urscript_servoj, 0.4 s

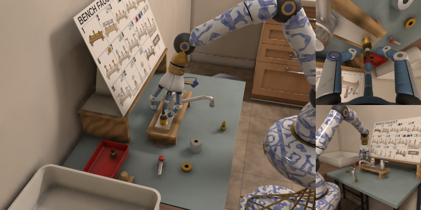R joints 24 30 32 92 -2 46 -85, 609 51 142, 25 25 -94, 0 97 26, 44, tips 0 -30 147, 26 15 147, -26 15 146. Torso joints 462. Base. Camera 463 954 871, 14 -78 -61, -99 -17 -2
servoj([0.4242, 0.5305, 0.5549, 1.6099, -0.0393, 0.8005, -1.4795])
rq_move(176)
set_thumb([0.000, -0.030, 0.147])
set_index([0.026, 0.015, 0.147])
set_middle([-0.026, 0.015, 0.146])
set_torso([0.462])
set_base([0.000, 0.000, 0.0000])

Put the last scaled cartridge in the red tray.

servoj([0.4254, 0.5323, 0.5544, 1.6110, -0.0401, 0.7983, -1.4822])
rq_move(196)
set_thumb([0.000, -0.023, 0.147])
set_index([0.020, 0.011, 0.147])
set_middle([-0.021, 0.012, 0.146])
set_base([0.000, 0.000, -0.0001])
